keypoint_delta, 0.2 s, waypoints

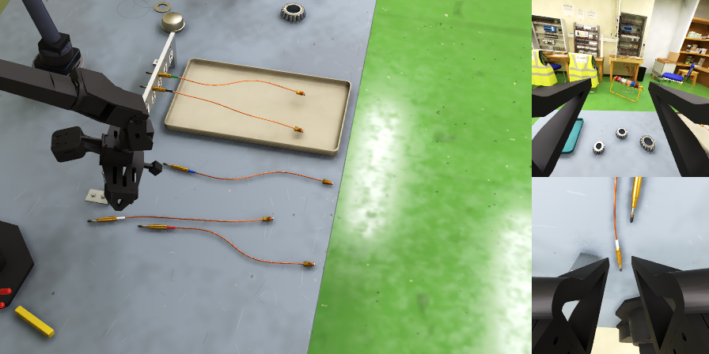R -221 1112 967, -21 98 -2, 10 1 -99, 26. L 16 899 1704, 96 0 -28, -28 -4 -96, 66. Camera 1169, 2 74 68, 100 -2 0

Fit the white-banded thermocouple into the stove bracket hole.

R500500500501500496500500505 L500500500500499500500500500
